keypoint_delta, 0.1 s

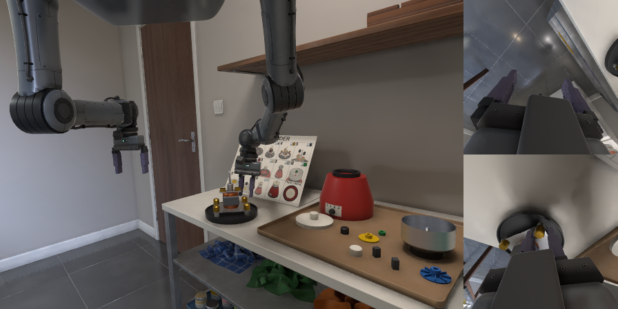R 41 295 1010, -12 99 -6, 97 10 -23, 29. L -367 176 958, 0 100 0, 98 0 -20, 94. Base. Camera 365, -1 14 99, 100 5 0

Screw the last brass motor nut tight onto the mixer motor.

R500500500501498476499502524 L500500500
